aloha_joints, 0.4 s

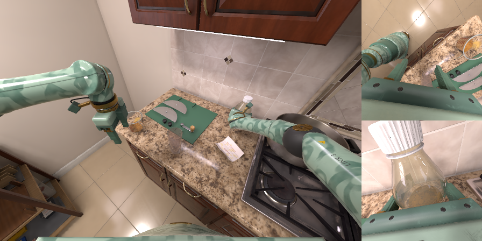R joints 71 24 -111 43 22 -58 -44, 705 -395 83, 78 -52 -34, -56 -83 -2, 91. L joints 96 52 -91 117 129 -111 10, 399 221 245, 0 0 -100, 100 -1 0, 70. Torso joints 463. Base. Head 0 45. Camera 112 0 593, 71 0 -71, 0 -100 0
[1.676, 0.905, -1.583, 2.038, 2.251, -1.936, 0.182, 0.64, 1.238, 0.411, -1.946, 0.747, 0.377, -1.016, -0.771, 0.83, 0.463, 0.000, 0.000, 0.000, 0.001, 0.785]

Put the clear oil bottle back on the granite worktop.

[1.675, 0.906, -1.582, 2.038, 2.250, -1.936, 0.181, 0.64, 1.200, 0.363, -1.952, 0.650, 0.351, -0.966, -0.763, 0.74, 0.464, 0.000, 0.000, 0.000, 0.002, 0.785]
